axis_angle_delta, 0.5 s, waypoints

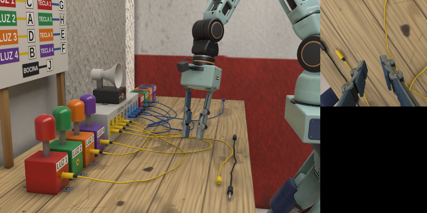R 389 149 914, 10 24 -97, 92 -39 0, 29. Base. Camera 348 1149 1205, 13 -97 -22, -99 -14 1

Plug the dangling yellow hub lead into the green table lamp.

position: -6.6 5.9 -2.4; rotation: 0.01 0.03 1.00 20.0
base: 0.0 0.0 0.0
